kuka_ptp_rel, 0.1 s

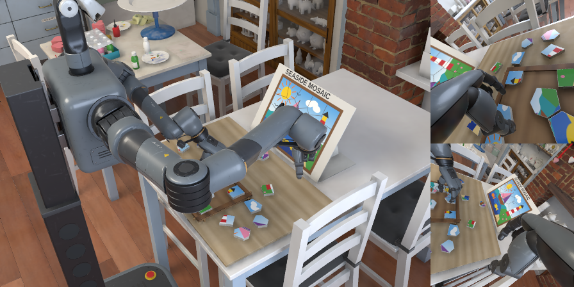R joints 14 92 -14 109 113 -57 -35, 522 -363 1016, 0 0 -100, 62 78 0, 27, tips 17 16 123, 26 76 125, 6 43 75, -13 40 67. L joints 36 44 -78 118 17 -56 51, 421 -17 799, -5 2 -100, -75 66 5, 37, tips 17 -10 124, 27 -82 125, 6 -44 74, -13 -40 66. Torso joints 681. Base. Camera -150 -1223 1903, 35 73 -59, 88 -47 -6

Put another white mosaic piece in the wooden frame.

R: PTP_REL {A1 -0.06, A2 -0.06, A3 -0.08, A4 0.03, A5 -0.10, A6 0.11, A7 -0.02}
R: GRIP(26.8)
L: PTP_REL {A1 -0.38, A2 -7.80, A3 0.43, A4 -5.69, A5 -4.36, A6 -6.13, A7 7.25}
L: GRIP(37.0)
SET_torso({t1 1.1})
